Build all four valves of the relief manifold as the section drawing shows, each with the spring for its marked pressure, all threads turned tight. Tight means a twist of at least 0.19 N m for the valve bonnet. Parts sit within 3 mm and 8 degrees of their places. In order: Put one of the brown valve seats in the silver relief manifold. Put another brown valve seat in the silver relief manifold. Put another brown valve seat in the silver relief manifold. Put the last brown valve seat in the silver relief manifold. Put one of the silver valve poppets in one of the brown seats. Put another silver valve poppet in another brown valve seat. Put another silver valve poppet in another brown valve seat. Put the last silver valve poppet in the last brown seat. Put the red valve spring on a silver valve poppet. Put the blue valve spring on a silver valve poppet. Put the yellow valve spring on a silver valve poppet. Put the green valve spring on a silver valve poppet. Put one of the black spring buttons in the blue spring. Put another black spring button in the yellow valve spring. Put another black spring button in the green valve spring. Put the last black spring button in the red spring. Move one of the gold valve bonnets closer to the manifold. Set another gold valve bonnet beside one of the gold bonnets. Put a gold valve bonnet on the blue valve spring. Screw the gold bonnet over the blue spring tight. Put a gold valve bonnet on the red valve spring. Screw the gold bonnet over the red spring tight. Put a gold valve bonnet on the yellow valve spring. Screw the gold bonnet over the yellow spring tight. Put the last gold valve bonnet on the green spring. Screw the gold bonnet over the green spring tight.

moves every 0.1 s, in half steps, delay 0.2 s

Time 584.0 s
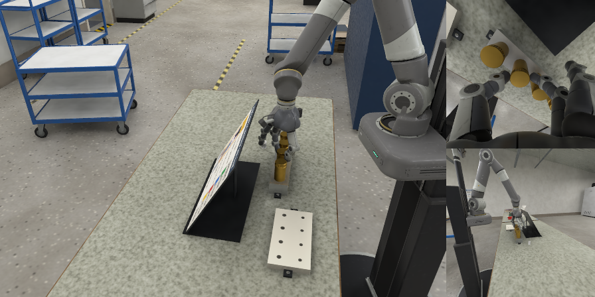C533 R547686539500600500449500586040t500466676i530595676m500530678r470597676e602535537

R500500500500406500500i500517488r500514490
R499500497500406500500i500511491r500509492
R501500498500406500500i500507495r500506495
R500500500500406500500r500503497
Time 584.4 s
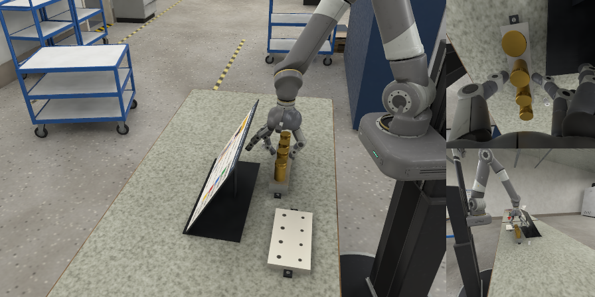C533 R547686539500600500405500531047t500464676i530617663m500533678r470618663e603536542

R500500500500406500500r500505496e507508532
R501500498500414500500
R500500500500448500500r500503497
R500500500500482500500r500501499
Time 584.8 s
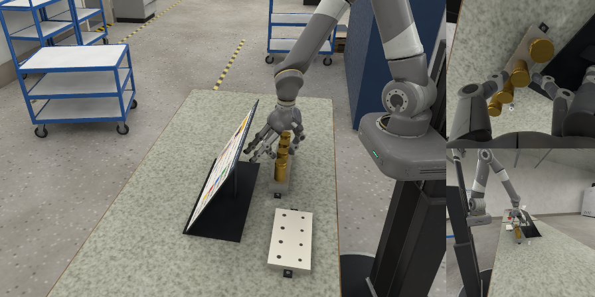C533 R547686538500600500409500459047t500464676i530625657m500533678r470622659e604537548

Ri500500499
hold
Rt500505500i500501499m500495500
Rt500506500m500494500
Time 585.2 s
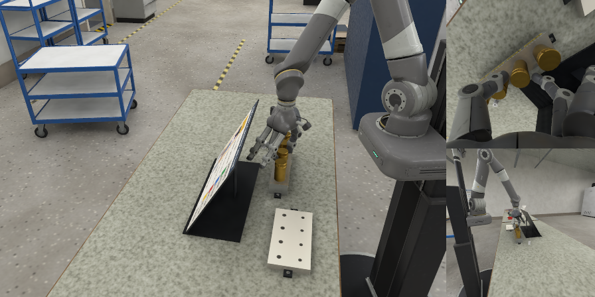C533 R547686538500600500421500438047t500464676i530624658m500533678r470625657e605538550

hold
Rt500506500m500494500
Rt500501499m500498499
Rt500506498i500497503m500490497r500497503
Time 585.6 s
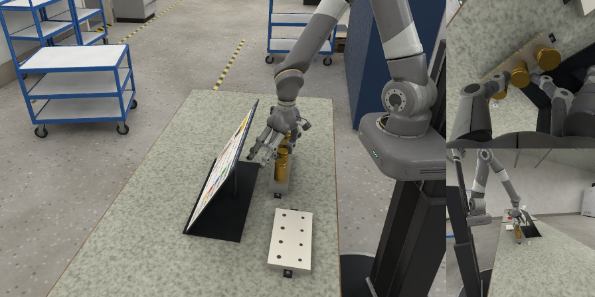C533 R547686538500600500421500439037t500468676i530625656m500529679r470625657e605538550

Rt500511496i500493506m500483494r500493506
Rt500514496i500493506m500478493r500493506
R500498500500508500500i500493506m500479493r500492506
R500498500500542500500t500514496i500492506r500492506
R500498500500576500500i500492506r500492506
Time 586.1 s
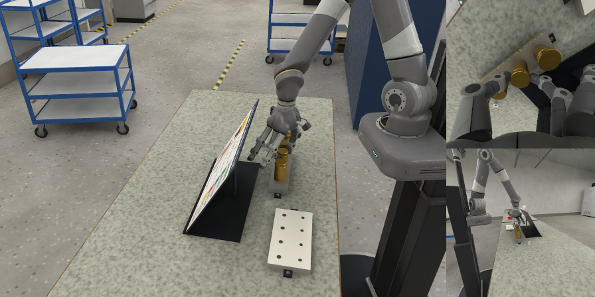C533 R547686538500600500421500439034t500470676i530620661m500527678r470620661e605538550

R499498502500592500500i500492506r500492505
R499498502500596500500i500492505r500492505
R499498502500594500500r500492505
R499498502500594500500i500497502r500492505e497496482
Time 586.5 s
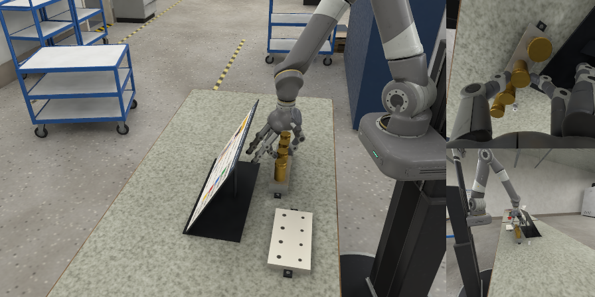C533 R547686538500600500401500484034t500470676i530612668m500527678r470611668e604537546

R501498503500596500500i500496502r500492504
R501498503500594500500i500495503r500495502
R502498501500594500500i500497502r500497501
R502498501500588500500i500497501r500496502
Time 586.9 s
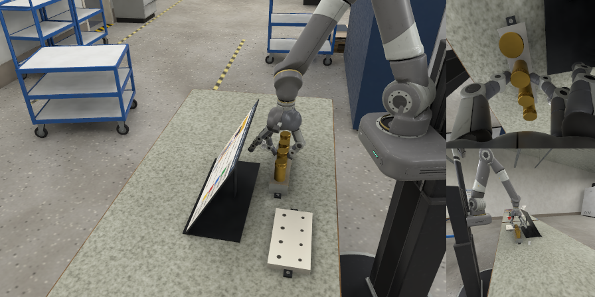C533 R547686538500600500416500555034t500470676i530606671m500527678r470601674e603536541

R502498501500554500500
Ri500499500
Ri500497501
Ri500496502
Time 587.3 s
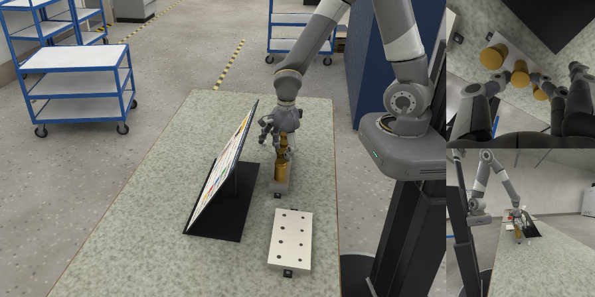C533 R547686538500600500460500592034t500470676i530601674m500527678r470597675e602535537

R502498501500500500500t500510497i500497501m500484495
Rt500503499i500501500m500495499
R502498501500498500500t500499500i500503499m500501500
Rt500498500m500502500
R500500500500492500500t500497500m500503500
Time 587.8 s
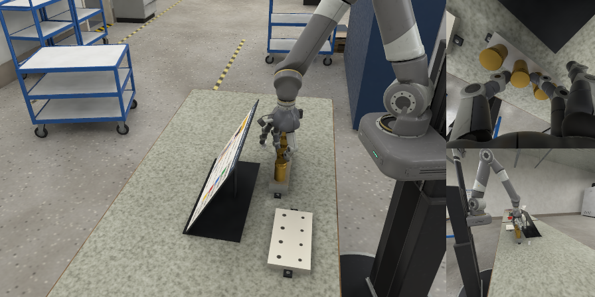C533 R547686539500600500462500593035t500469676i530598675m500527678r470595677e602535536

R500500500500458500500t500496500m500504500
R500500500500422500500e504502521
R500500500500408500500t500499500i500510494m500503500r500512493
R498500499500408500500i500514491r500517491
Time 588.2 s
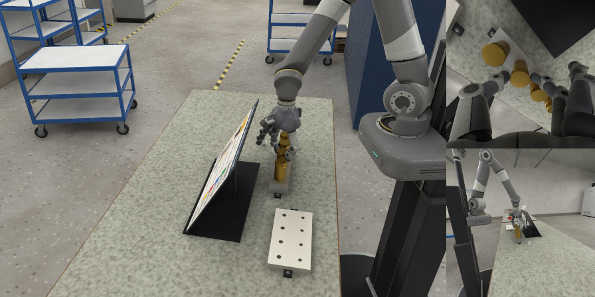C533 R547686539500600500442500582042t500465676i530600674m500531678r470595677e602535537

R498500499500408500500i500519487r500523485
R500500500500406500500r500518488
R501500498500406500500i500511491r500513490e506506529
R501500498500408500500r500508494
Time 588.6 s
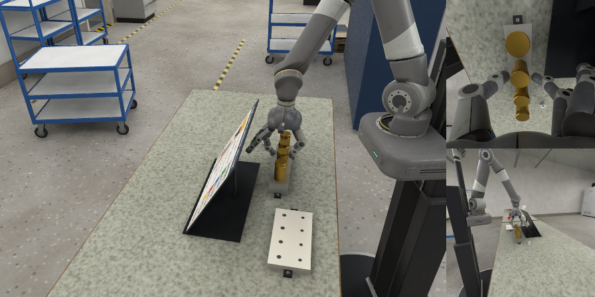C533 R546686538500600500403500523045t500465676i530616664m500533678r470613666e603536542

R500500500500408500500i500504496
R501500498500414500500
R500500500500448500500r500501499
Rr500501499
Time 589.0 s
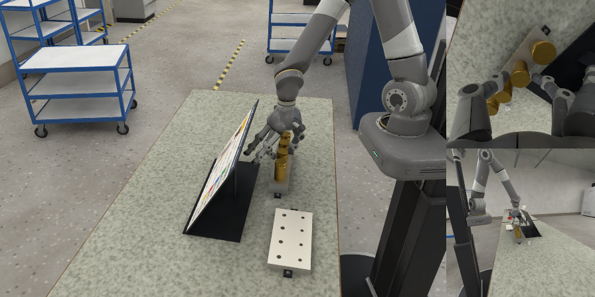C533 R547686538500600500412500453045t500465676i530624658m500533678r470624658e604537548

hold
hold
R500500500500500500500t500505500m500494500
hold
Rt500505500
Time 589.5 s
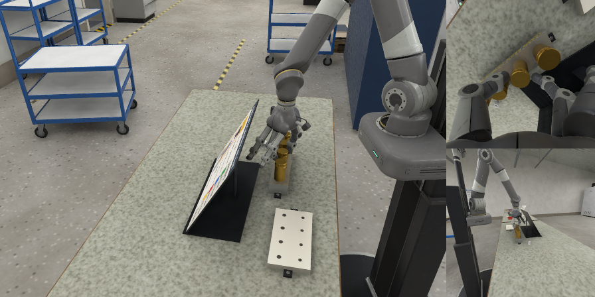C533 R547686538500600500420500440045t500465676i530624657m500533678r470625657e605538550

Rt500505500m500494500
Rt500502500m500496499
Rt500507498i500496503m500488496r500496503
Rt500512496i500493505m500481493r500493506
Rt500514495i500492506m500479492r500493506
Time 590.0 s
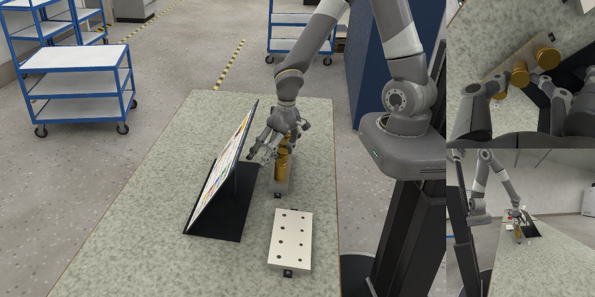C533 R547686538500600500420500440036t500469676i530624657m500528679r470625657e605538550

R500498500500522500500t500515496i500492506m500479493r500492506
R500498500500560500500t500514496i500493505r500492506
R500498500500586500500i500492505r500492506e496494479
R500498500500594500500i500492505r500492505
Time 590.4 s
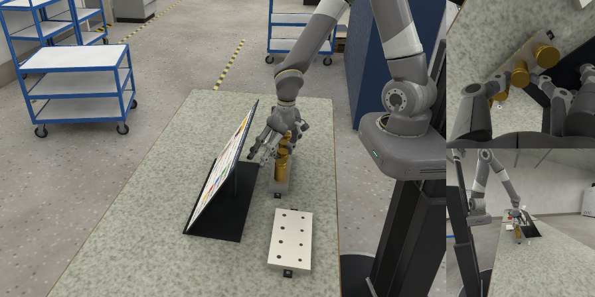C533 R547686538500600500416500446033t500470676i530616663m500526678r470617663e604538549

R500498500500594500500i500493504r500492505
R500498500500594500500i500495503r500492505
R500498500500594500500i500495503r500492505
R500498500500594500500
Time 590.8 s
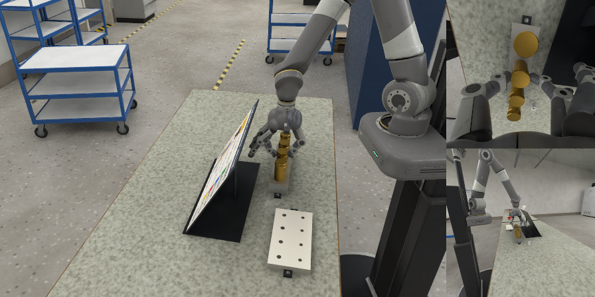C533 R547687538500600500402500521033t500470676i530607669m500526678r470606671e603536544

R500498500500594500500i500496503r500496502
R502498501500594500500i500496503e500498484
R502498501500572500500i500496503
R500498500500532500500i500494503r500498500
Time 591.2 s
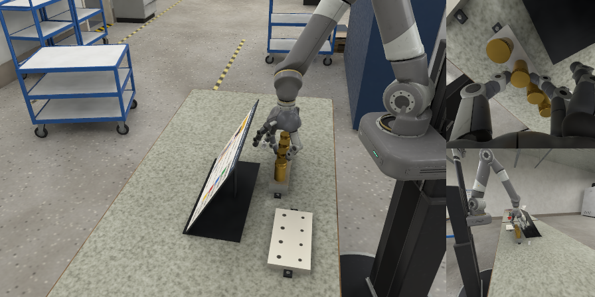C533 R547687538500600500435500576033t500470676i530603671m500526678r470600675e602535538

R500498500500506500500i500494503r500498501
hold
Rr500497501
hold
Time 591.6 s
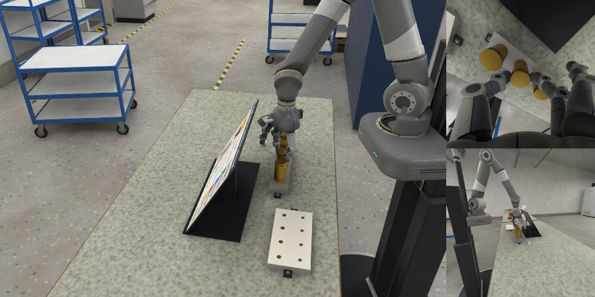C533 R547687538500600500463500593033t500470676i530596675m500526678r470597675e602535537

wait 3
Rt500507498m500489497
Rt500501500m500499500
R499496502500498500500t500498500m500501500
R499498502500490500500t500497500m500503500
R500498500500458500500t500497500m500504500
R500500500500426500500t500496500i500509496m500506500r500509496
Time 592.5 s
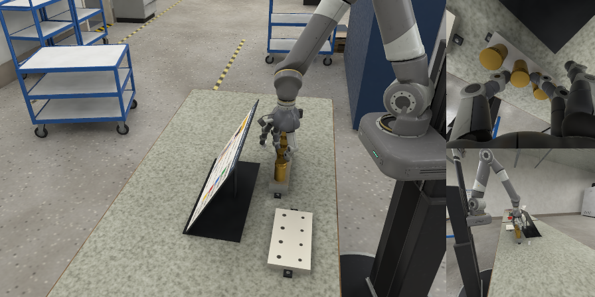C533 R547686539500600500461500592037t500468676i530595676m500528678r470594676e602535537

R500500500500410500500i500517491m500504500r500519490
R499500497500406500500t500499500i500517490r500520489
R499500497500408500500i500516489r500517489e505506526
R500500500500408500500i500515489r500512490
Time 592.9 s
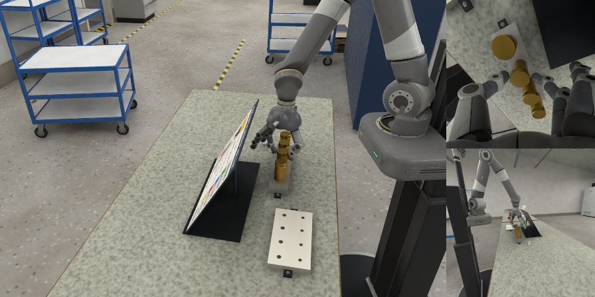C533 R547686539500600500423500563045t500464676i530602673m500533678r470602673e603535539

R502500501500408500500r500509492
R501500498501408498500i500507494r500507494
R499500497501410498500
R498500499500416500500i500502498e505508531
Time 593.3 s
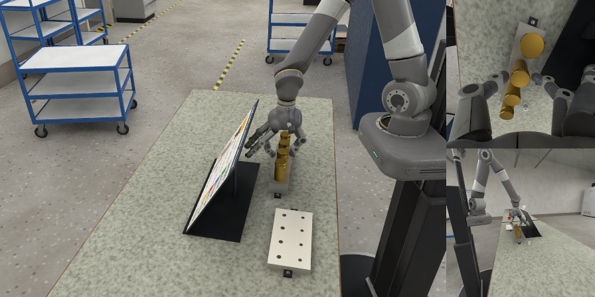C533 R547686538500600500401500487046t500464676i530623659m500533678r470621659e604536545

R502500501500448500500
R502500501
hold
hold
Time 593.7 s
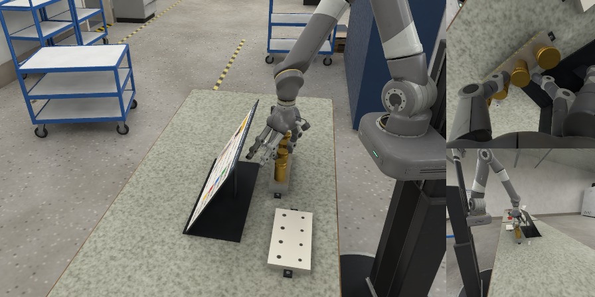C533 R547686538500600500419500441046t500464676i530625657m500533678r470625657e605538550

R499500502500500500500
hold
Rt500506500m500494500
hold
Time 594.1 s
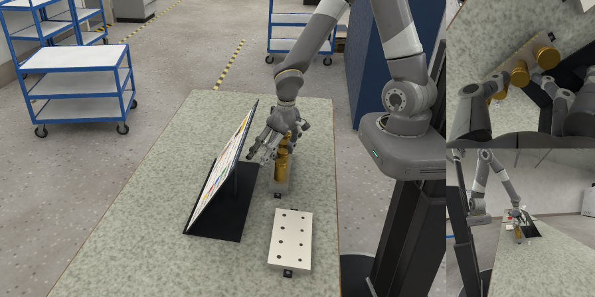C533 R547686538500600500419500441046t500464676i530625656m500533678r470625657e605538550

Rt500506500
Rt500501500m500494500
Rt500502499m500498499
Rt500507498i500497503m500490497r500497503
Rt500513496i500493506m500484494r500493506
Rt500516495i500493506m500479492r500493506
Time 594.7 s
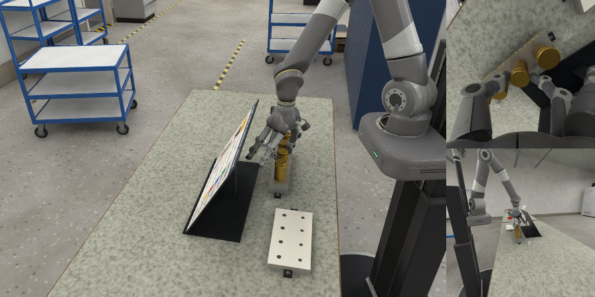C533 R546686538500600500419500441036t500468676i530625656m500528679r470625657e605538550

R500500500500522500500i500492506r500492506
R500500500500560500500i500492506r500492506
R500498500500586500500i500492506r500492506
R500498500500592500500i500492505m500480493r500492505
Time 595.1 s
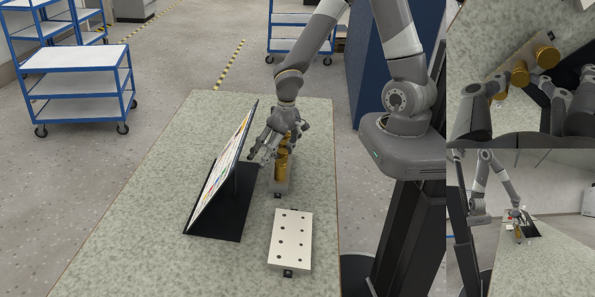C533 R547686538500600500415500447033t500470676i530618662m500526678r470618663e604538549

R500500500499592502500i500492505r500492505
R500498500499594502500i500492505r500492505
R500498500500594500500i500492505r500492505
R500500500500592500500i500492505r500493504
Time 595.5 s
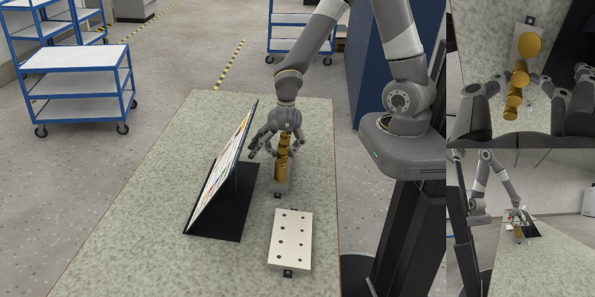C533 R547686538500600500400500504033t500470676i530609669m500526678r470609669e603536543

R500498500500592500500e497498485
R502498501500594500500
R499500502500572500500
R500498500500532500500
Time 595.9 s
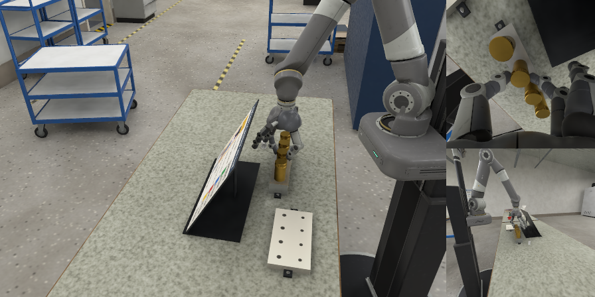C533 R547686538500600500435500576033t500470676i530600675m500526678r470600675e602535539

Rr500498500
hold
hold
Rt500507498m500490497
